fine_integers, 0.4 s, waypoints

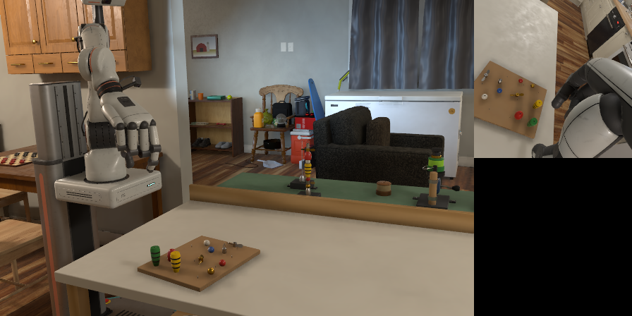R 551 -370 265, -2 2 -100, 96 -26 -3, 45, tips 22 20 176, 22 110 173, 9 62 106, -14 57 94, -30 55 84. Base. Camera 1373 -1321 535, -48 85 -21, 88 48 -3
55112,-37026,26475,-24724,-18921,96,4457,2177,1987,17584,2188,10976,17345,873,6172,10581,-1420,5681,9356,-3036,5547,8449,0,0,0

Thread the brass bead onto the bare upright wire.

62899,-38629,20606,-27128,-15706,51,2619,2233,2992,15772,2405,9141,15658,875,6172,10570,-1460,5728,9363,-2994,5548,8428,3,4,-2
